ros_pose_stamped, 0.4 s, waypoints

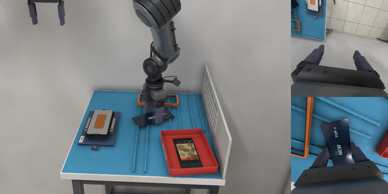R 256 -473 19, 0 0 -100, -86 -51 0, 69. L 387 -65 340, 0 0 -100, 0 100 0, 94. Base. Camera -737 -472 655, 87 3 -49, 4 -100 2
right_pose: {position: {x: 0.2562, y: -0.4730, z: 0.0192}, orientation: {x: 0.869, y: -0.494, z: -0.001, w: 0.001}}
right_gripper: {position: 0.0689}
left_pose: {position: {x: 0.3868, y: -0.0648, z: 0.3397}, orientation: {x: 0.000, y: 1.000, z: 0.000, w: 0.000}}
left_gripper: {position: 0.0940}
base: {forward: 0.0000, left: 0.0000, turn_left: 0.000}

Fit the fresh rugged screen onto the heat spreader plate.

right_pose: {position: {x: 0.2528, y: -0.4648, z: 0.0376}, orientation: {x: 0.847, y: -0.531, z: 0.000, w: 0.001}}
right_gripper: {position: 0.0642}
left_pose: {position: {x: 0.3870, y: -0.0650, z: 0.3394}, orientation: {x: 0.000, y: 1.000, z: 0.000, w: 0.000}}
base: {forward: -0.0001, left: -0.0001, turn_left: 0.000}
